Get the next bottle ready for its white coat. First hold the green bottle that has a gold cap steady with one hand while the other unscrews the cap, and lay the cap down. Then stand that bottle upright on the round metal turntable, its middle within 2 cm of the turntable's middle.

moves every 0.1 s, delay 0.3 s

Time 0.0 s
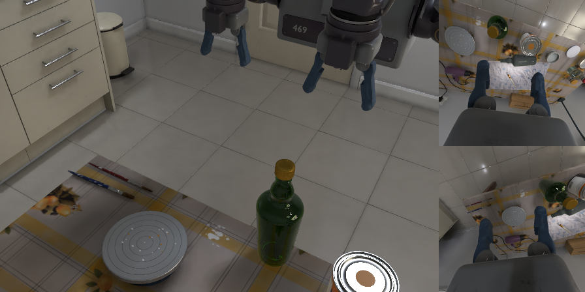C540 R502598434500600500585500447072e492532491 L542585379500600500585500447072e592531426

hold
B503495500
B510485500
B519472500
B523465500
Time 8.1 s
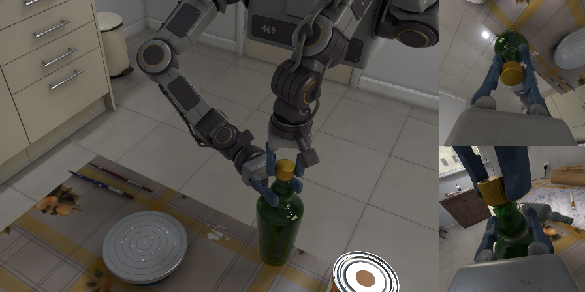C540 R532645388556500417417500444044e464622474 L529633391500600500400500508035e565537424

hold
L500500500500497500500
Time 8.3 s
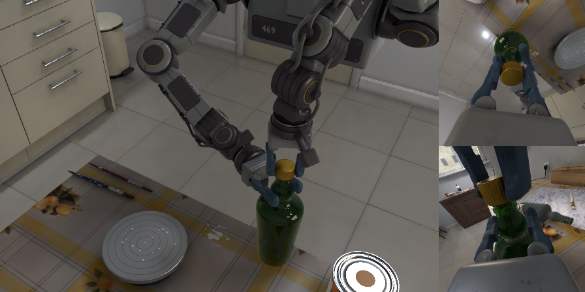C540 R532645388556500417417500444043e464622474 L529633391500600500400500508034e565537424

L500500500500492500500
L500500500500481500500
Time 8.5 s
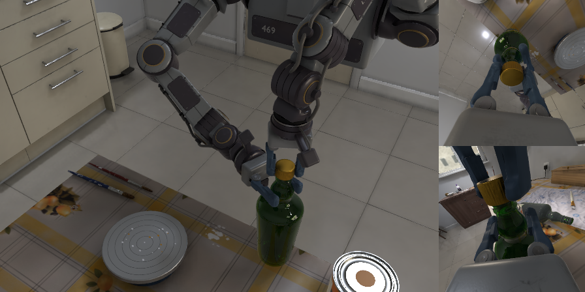C540 R532645388556500417417500444043e464622474 L529633391500600500400500508034e565537424

L500500500500468500500
L500500500500454500500
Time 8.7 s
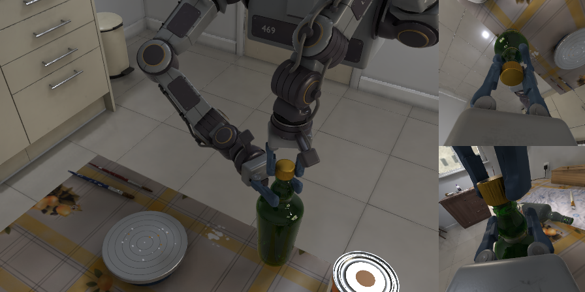C540 R532645388556500417417500444043e464622474 L529633391500600500400500505034e566537424

L500500500500444500500
L500500500500437500500
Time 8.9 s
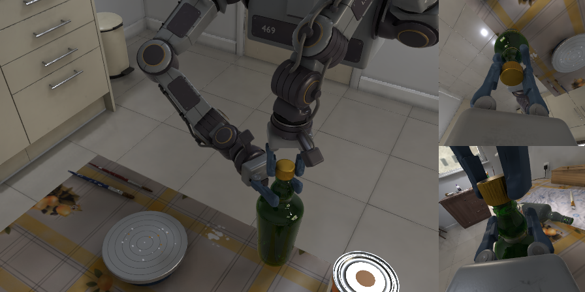C540 R532645388556500417417500444043e464622474 L529633391500600500400500490034e566537423

L500500500500433500500
L500500500500431500500
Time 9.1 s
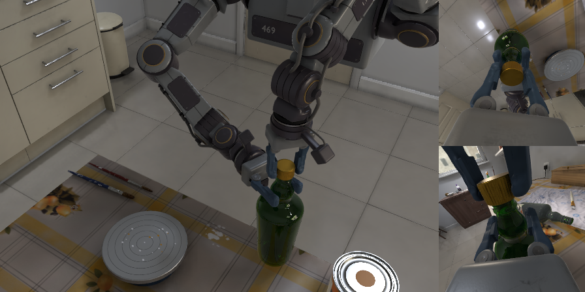C540 R532645388556500417417500444043e464622474 L529633391500600500405500470034e567537422

L500500500500431500500
L500500500500431500500
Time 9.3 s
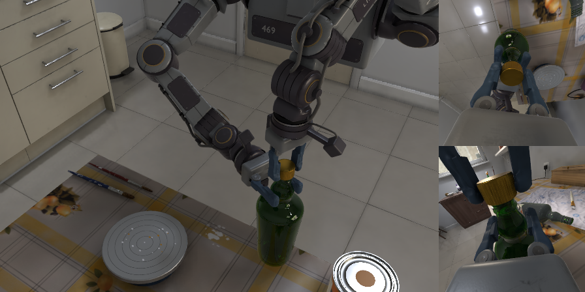C540 R532645388556500417417500444043e464622474 L529633391500600500427500431034e569537420

L500500500500431500500
L500500500500431500500e510506484
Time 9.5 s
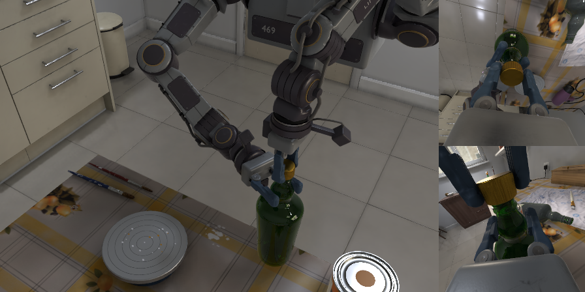C540 R532645388556500417417500444043e464622475 L529633391500600500458500409034e570538418

L500500500500431500500
L500500500500431500500
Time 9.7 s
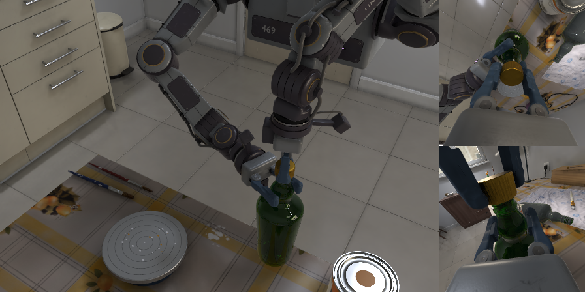C540 R532645387556500417417500444043e464622474 L529633391500600500496500400034e572538416

L500500500500431500500
L500500500500431500500
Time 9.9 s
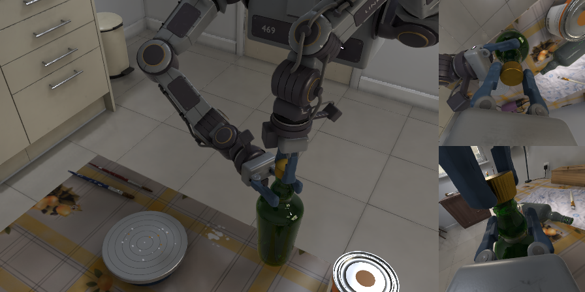C540 R532645388556500417417500444043e464622475 L529633391500600500533500406034e573539413

L500500499500431500500
L500500499500431500500
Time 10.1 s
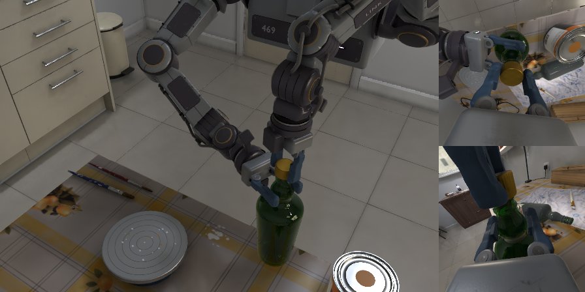C540 R532645388556500417417500444043e464622474 L529633391500600500559500419034e574540412

L500500499500431500500
L500500500500431500500
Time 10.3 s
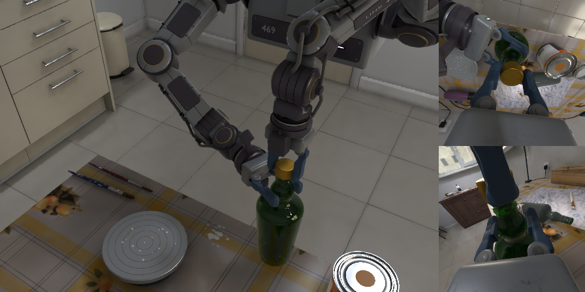C540 R532645387556500417417500444043e464622474 L529633391500600500585500447034e575541410

L500500500500431500500
L500500500500431500500
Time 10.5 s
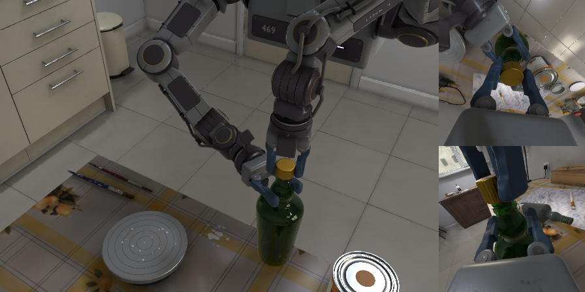C540 R532645387556500417417500444043e464622474 L529633391500600500600500493034e577543407

L500500500500431500500
L500500500500431500500
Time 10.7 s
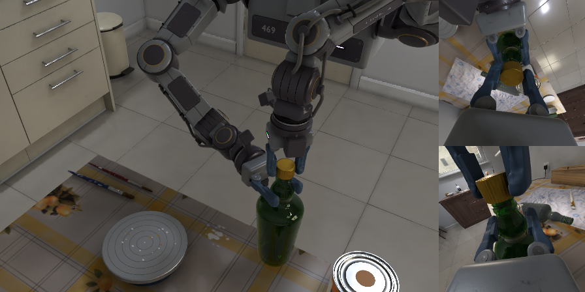C540 R532645387556500417417500444043e464622474 L529632391500600500595500531034e578544405

L500500500500431500500
L500499500500432500500
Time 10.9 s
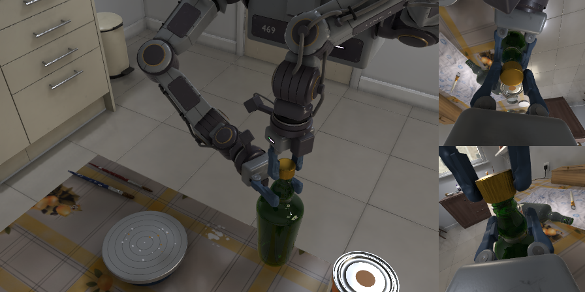C540 R532645387556500417417500444043e464622474 L529632391500600500583500556034e578545404

L500498500500434500500
L500498500500442500500
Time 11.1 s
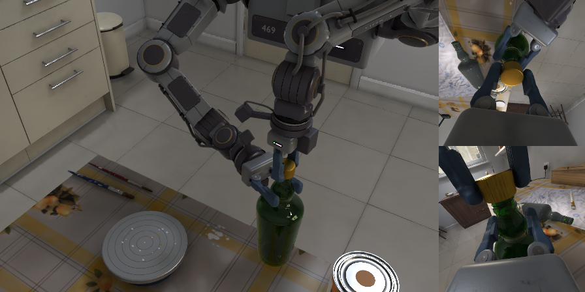C540 R532645387556500417417500444043e464622474 L529632391500600500547500588034e580548402

L500497500500455500500
L500497500500471500500
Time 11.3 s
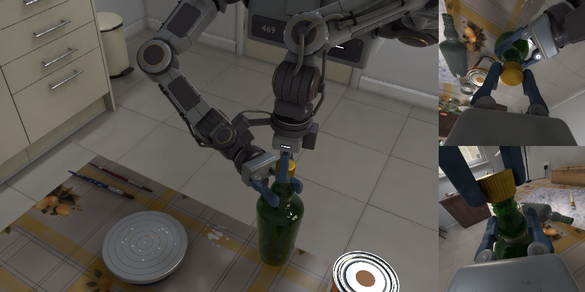C540 R532645387556500417417500444043e464622474 L529632391500600500520500598034e580548401

L500498500500485500500
hold
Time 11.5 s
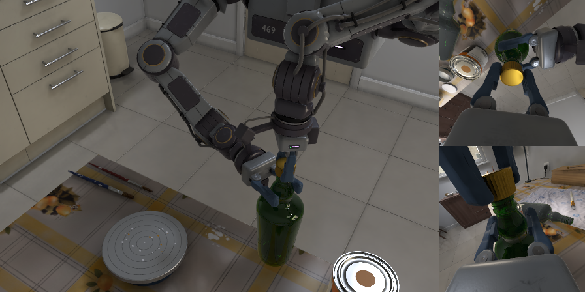C540 R532645388556500417417500444043e464622474 L529632391500600500488500599034e581550400

hold
hold
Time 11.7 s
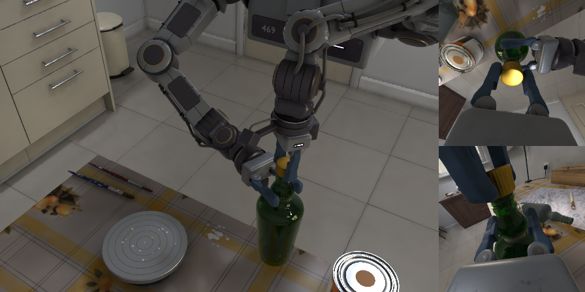C540 R532645388556500417417500444043e464622474 L529631391500600500471500596034e581550399

hold
L500494500
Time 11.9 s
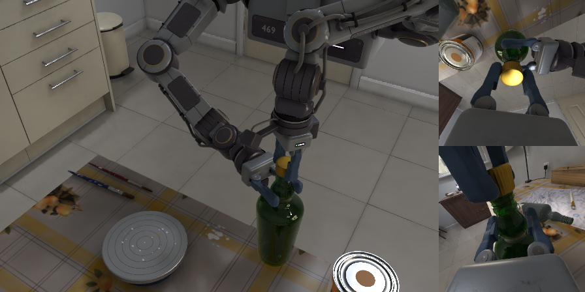C540 R532645388556500417417500444043e464622474 L529631391500600500469500595034e581550399

L501488499
L506480492
L514476484
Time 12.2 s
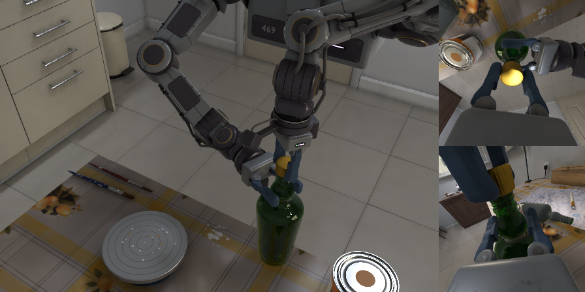C540 R532645388556500417417500444043e464622474 L529631391500600500469500595034e581550399

R500496500 L523479473e522494499
R500490500 L528486468
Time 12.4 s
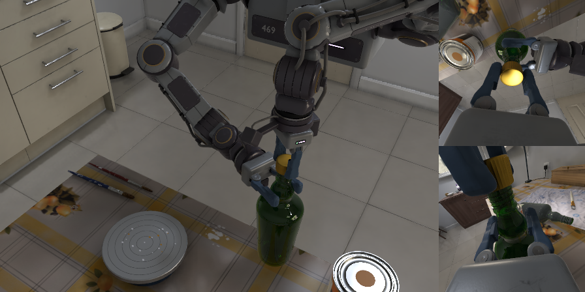C540 R532645388556500417417500444043e464622474 L529629391499600500470500595034e581550399

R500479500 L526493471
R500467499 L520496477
